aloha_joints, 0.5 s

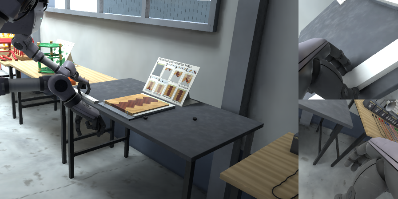R joints -37 21 129 7 -54 16, 292 -331 145, 0 0 -100, 100 0 0, 56, tips 15 11 124, 24 82 125, 5 82 125, -11 40 66, -27 38 59. L joints -32 39 84 0 -23 59, 276 568 26, 1 1 -100, -87 -50 -2, 31, tips 15 -24 124, 22 -70 125, 5 -70 125, -11 -40 63, -27 -38 57. Torso joints 610. Base. Camera 266 -1337 613, 23 92 -30, 97 -22 7
[-0.560, 0.678, 1.464, 0.005, -0.407, 1.030, 0.32, 0.015, -0.024, 0.124, 0.022, -0.070, 0.125, 0.005, -0.070, 0.125, -0.011, -0.040, 0.063, -0.027, -0.038, 0.057, -0.644, 0.366, 2.252, 0.121, -0.951, 0.282, 0.58, 0.015, 0.011, 0.124, 0.024, 0.082, 0.125, 0.005, 0.082, 0.125, -0.011, 0.040, 0.066, -0.027, 0.038, 0.059, 0.610, 0.000, 0.000, 0.000]

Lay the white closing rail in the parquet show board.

[-0.629, 0.752, 1.656, -0.005, -0.547, 1.127, 0.17, 0.017, -0.041, 0.119, 0.022, -0.060, 0.123, 0.005, -0.062, 0.123, -0.011, -0.041, 0.057, -0.027, -0.039, 0.053, -0.644, 0.370, 2.252, 0.121, -0.950, 0.284, 0.59, 0.015, 0.011, 0.124, 0.023, 0.082, 0.125, 0.005, 0.082, 0.125, -0.011, 0.040, 0.066, -0.027, 0.038, 0.059, 0.610, 0.000, 0.000, 0.000]
